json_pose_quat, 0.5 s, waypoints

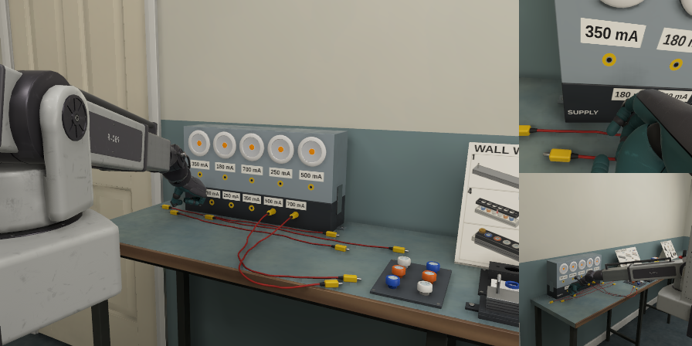R 734 373 861, 14 48 -87, 96 -29 -1, 11, tips 17 27 104, 18 69 105, 7 37 86, -8 31 78, -18 32 70. Base. Camera -220 -567 1205, 81 56 -18, 57 -82 1
{"arm": {"position": [0.734, 0.373, 0.861], "rotation": [0.156, -0.776, -0.575, -0.207], "gripper": 0.011, "thumb": [0.017, 0.027, 0.104], "index": [0.018, 0.069, 0.105], "middle": [0.007, 0.037, 0.086], "ring": [-0.008, 0.031, 0.078], "little": [-0.018, 0.032, 0.070]}, "base": [0.000, 0.000, 0.000]}

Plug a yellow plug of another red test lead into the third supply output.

{"arm": {"position": [0.728, 0.427, 0.838], "rotation": [0.188, -0.680, -0.685, -0.180], "thumb": [0.018, 0.026, 0.103], "ring": [-0.008, 0.031, 0.077], "little": [-0.018, 0.032, 0.071]}}
